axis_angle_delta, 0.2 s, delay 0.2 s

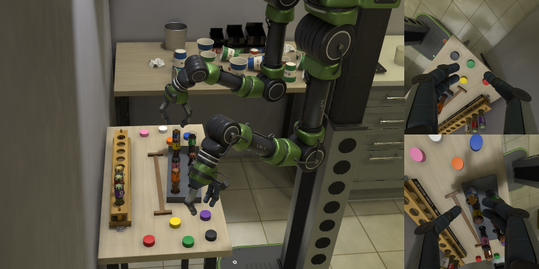R 439 -144 1040, -1 0 -100, -96 27 1, 37, tips 0 -28 145, 12 27 147, -12 27 147. L 412 364 1070, -1 -1 -100, 78 62 -1, 44, tips 0 31 145, 12 -30 147, -12 -30 147. Base. Camera 591 1386 1984, -14 -83 -54, -99 13 4

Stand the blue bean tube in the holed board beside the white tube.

right position: -0.1 0.0 -0.6; rotation: -0.88 -0.45 0.16 0.5; gripper: 3.8; thumb: 0.0 0.0 0.0; index: 0.0 0.0 0.0; middle: 0.0 -0.1 0.0
left position: 0.0 0.0 0.0; gripper: 4.4; thumb: 0.0 0.0 0.0; index: 0.0 0.0 0.0; middle: 0.0 0.0 0.0
base: 0.0 0.0 0.0
